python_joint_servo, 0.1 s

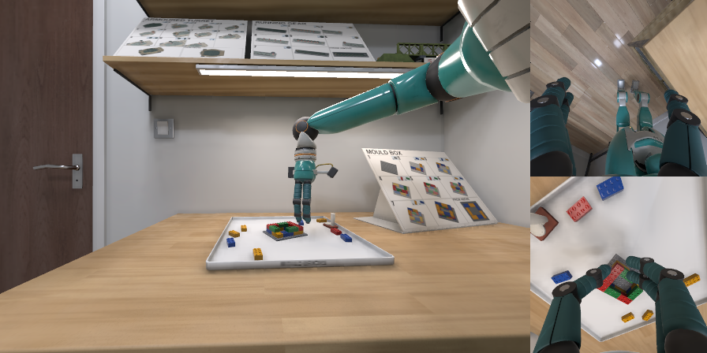R joints 93 112 -76 105 109 -77 -98, 413 -479 57, -3 7 -100, -38 92 7, 21, tips 0 -20 145, 12 18 147, -12 18 146. L joints 138 69 -84 103 -63 95 -26, 470 156 219, 0 0 -100, 0 -100 0, 126, tips 0 75 145, 12 -74 147, -12 -74 147. Torso joints 384. Base. Head -46 0. Camera 158 -65 161, 70 -72 0, -72 -70 0
right.servo_j([1.620, 1.958, -1.330, 1.839, 1.900, -1.349, -1.712])
right.gripper.move(0.021)
right.move_thumb(0.000, -0.020, 0.145)
right.move_index(0.012, 0.018, 0.147)
right.move_middle(-0.012, 0.018, 0.146)
left.servo_j([2.404, 1.212, -1.475, 1.804, -1.104, 1.659, -0.451])
left.gripper.move(0.126)
left.move_thumb(0.000, 0.075, 0.145)
left.move_index(0.012, -0.074, 0.147)
left.move_middle(-0.012, -0.074, 0.147)
torso.move(0.384)
base.move(0.000, 0.000, 0.000)
head.move(-0.800, -0.001)

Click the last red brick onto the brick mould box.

right.servo_j([1.575, 2.025, -1.353, 1.821, 1.959, -1.287, -1.512])
right.move_thumb(0.000, -0.019, 0.145)
right.move_index(0.012, 0.018, 0.146)
head.move(-0.798, -0.001)
